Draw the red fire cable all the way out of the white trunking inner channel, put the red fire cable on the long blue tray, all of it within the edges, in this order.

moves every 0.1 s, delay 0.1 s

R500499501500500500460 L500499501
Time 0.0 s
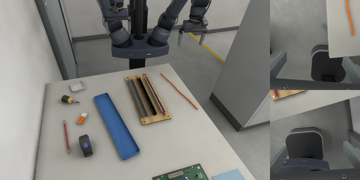C543 R476612480500600500400500492110e437552549 L574620464500600500400500492110e583558542

R506503495500499500460
R516510485500498500460
R526516476500497500500
R531520471500496500460
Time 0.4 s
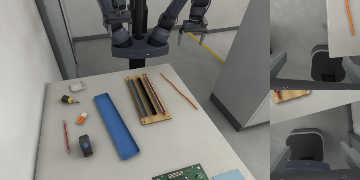C543 R480615476500600501401500490090e440553545 L574620464500600500400500492110e583558542

R533524470499495500460
R532527470499495500460
R530529471499495500470
R529531472499495499500
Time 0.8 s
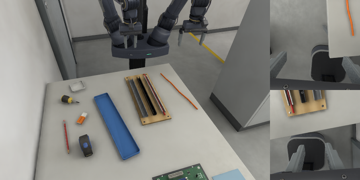C543 R494625463499600501401500483033e449557529 L575620464500600500400500492110e583558542

R528535473499495499500
R526537476499495500500
R521535480499496500500
R515528486499497499500
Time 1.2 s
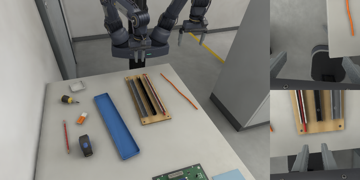C543 R506641451499600500403500476024e460566515 L575620464500600500400500492110e583558542

R508517492500498499500
R503507497500499500500
hold
hold
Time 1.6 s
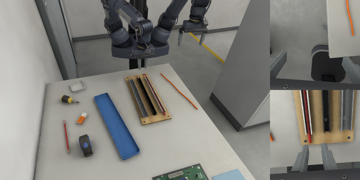C543 R509647448500600500404500473024e464571509 L575620464500600500400500492110e583557542

hold
hold
R499499502
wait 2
R500500501
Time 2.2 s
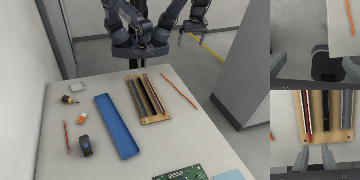C543 R509647448500600500404500473024e464570510 L575620464500600500400500492110e583558542

R503508501
R506517502
R507521502
R505521502
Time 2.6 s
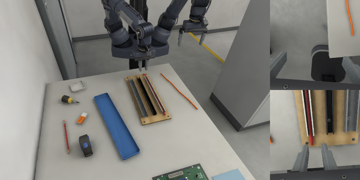C543 R511652448500600500404500473024e465572509 L575620464500600500400500492110e583558542

R503518501
R502515501
R501510501499500500500
R500507501
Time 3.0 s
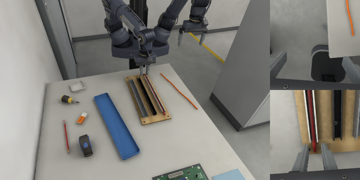C543 R513660449500600500404500473024e467574506 L575620464500600500400500492110e583558542

hold
hold
R499499501500500499476
hold
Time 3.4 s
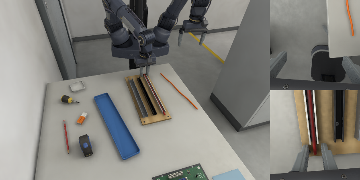C543 R513661449500600500404500473024e467574506 L575620464500600500400500492110e583557542

hold
hold
hold
hold
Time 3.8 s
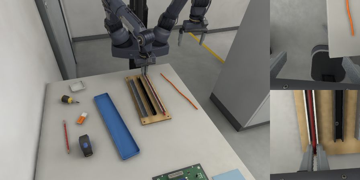C543 R512661449500600500404500473006e466574506 L575620464500600500400500492110e583558542

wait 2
R498499507
R497499514500500501500
R494499524
R491499533
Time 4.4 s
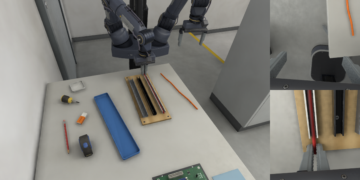C543 R512661452500600500404500473006e466573508 L575620464500600500400500492110e583558542

R487498543
R485499549
R485499552
R486499551
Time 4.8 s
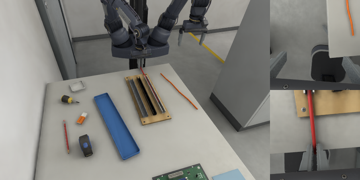C543 R506661471500600499404499473006e459564518 L575620464500600500400500492110e583558542

R485499551
R485500552
R486499551
R485499551
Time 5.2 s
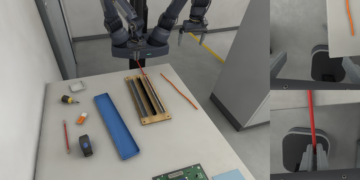C543 R500661493500600499404499473006e452556531 L575620464500600500400500492110e583558542

R485498551
R486494550
R489480541
R491465533
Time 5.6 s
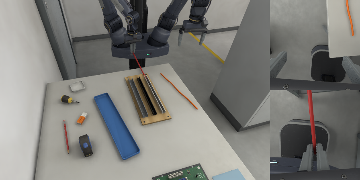C543 R494659514500600499404499473006e444552545 L575620464500600500400500492110e583558542

R494454522
R497450513
R499451506
R500456502
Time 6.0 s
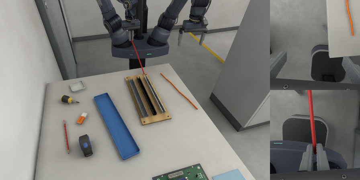C543 R492640522500600499404500473006e433551562 L574620464500600500400500492110e583558542

R500464501
R500474501
R500486501
hold
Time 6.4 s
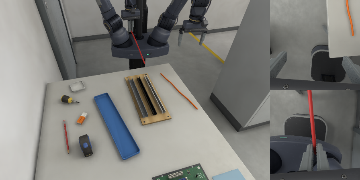C543 R492626522500600500404500473006e430552567 L574620464500600500400500492110e583558542

hold
hold
hold
hold
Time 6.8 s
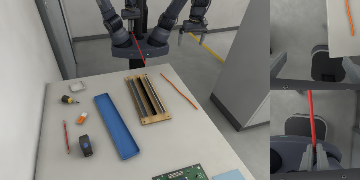C543 R492626522499600500404499473006e430552567 L574620464500600500400500492110e583558542

R500500500
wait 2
R500500501
hold
B501500500
B509497500
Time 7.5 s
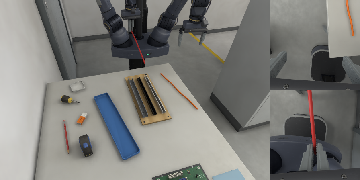C543 R492626522499600500404499473006e430552566 L574620464500600500400500492110e583558542

B524492500
B537487500
B545485500
B541487500
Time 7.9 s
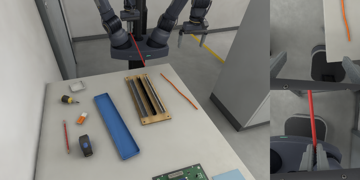C543 R490626513499600499404499473006e428552557 L572620455500600500400500492110e580558533

B531490500
B515495500
hold
hold
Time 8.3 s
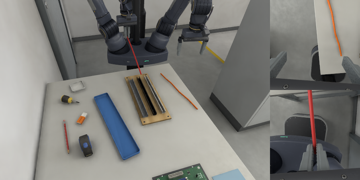C543 R487626498500600500404500473006e424552544 L569621441500600501400500492110e577557519

hold
hold
hold
hold
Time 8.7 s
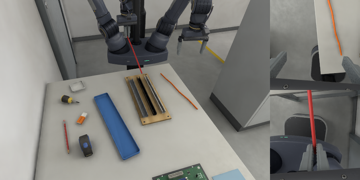C543 R487626499499600500404499473006e424552544 L569620441500600500400500492110e577558519

hold
R496500488500499500500
R491500473500498500500
R487499460500498500500
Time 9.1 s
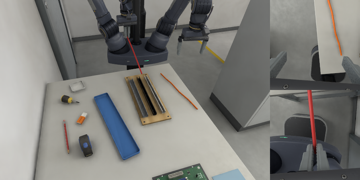C543 R486626497499600500404499473006e425552543 L569620442500600500400500492110e577558519

R484499452499498500500
R483499448499497500500
R482499447499497500500
R482500447499497500500
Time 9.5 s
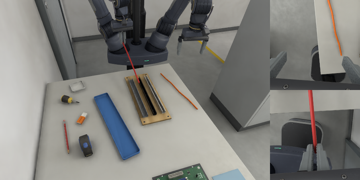C543 R480626478500600500405500469006e429551535 L569620441500600500400500492110e577558519

R483500448499497500500
R483499449499497500500
R483499449499497500500
R484499449499497500500
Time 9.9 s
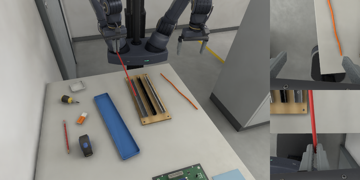C543 R472626455500600501406500465006e435553522 L569620441500600500400500492110e577558519

R483499448499497500500
R483500449499497500500
R484500449499497500500
R484503449499497500500
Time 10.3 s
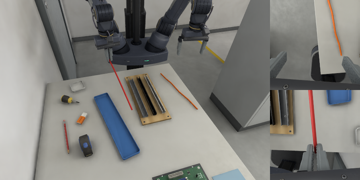C543 R465626432500600500408500461006e439558506 L569620441500600500400500492110e577558519

R484507449499497500500
R485518453499497500500
R487527461499497500500
R491529475
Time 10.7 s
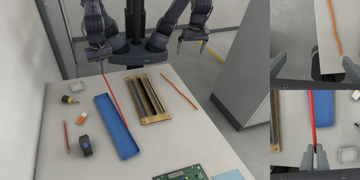C543 R458630411500600500410500457006e443570488 L569620441500600500400500492110e577557519

R497524489
R499515497
hold
hold
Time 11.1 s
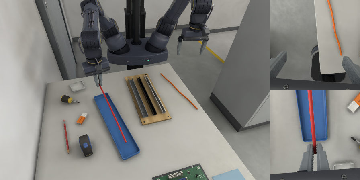C543 R456641403500600500411500455006e443577481 L569620441500600500400500492110e577557520

hold
hold
hold
R501498501
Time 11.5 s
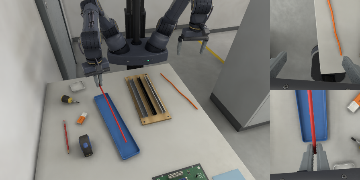C543 R456641403500600500411500455006e443577481 L569620441500600500400500492110e577557519

hold
hold
hold
hold
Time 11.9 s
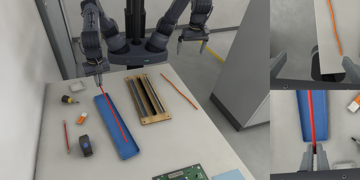C543 R456640403500600500411500455006e443577481 L569620441500600500400500492110e577557519

R503510495
R506521490
R506531491
R503534496500500500500
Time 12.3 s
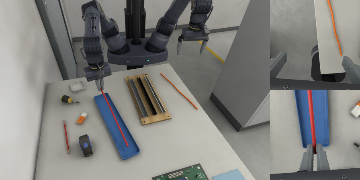C543 R458647400500600500411500455006e445580478 L569620441500600500400500492110e577557519

R501531500
R500526501
R499518501
R500513501500500500513
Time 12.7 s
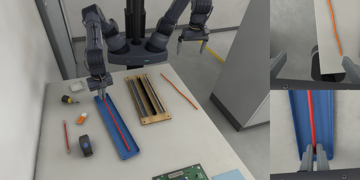C543 R458659400500600500411500455006e445584476 L569620441500600500400500492110e577557520

R500506501
hold
hold
hold
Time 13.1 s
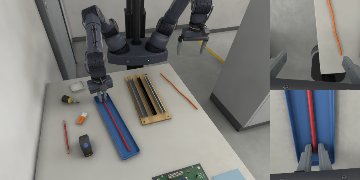C543 R458662400500600500411500455018e444585475 L569620441500600500400500492110e577557520

hold
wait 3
R500489501
R500478501500500500536
R501465501
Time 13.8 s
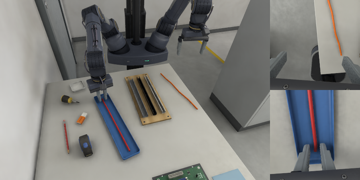C543 R458659400500600500411500455019e445585475 L569620441500600500400500492110e577557519

R500459501
R500458501
R500465501
R500480501
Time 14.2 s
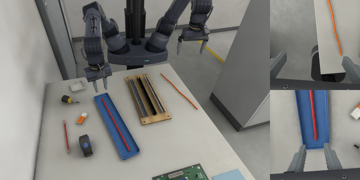C543 R458643400500600500411500455042e446582477 L569620441500600500400500492110e577557519

R499493501
hold
hold
hold
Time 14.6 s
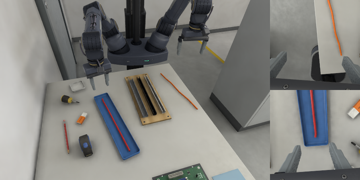C543 R458639400500600500411500455055e447582477 L569620441500600500400500492110e577557519

hold
hold
hold
hold
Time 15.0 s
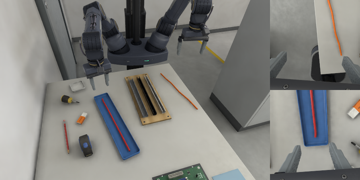C543 R458640400500600500411500455055e447582477 L569620441500600500400500492110e577557519

hold
hold
hold
hold
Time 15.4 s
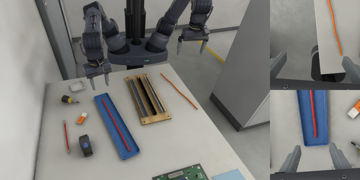C543 R458640400500600500411500455055e447582477 L569620441500600500400500492110e577557519

done
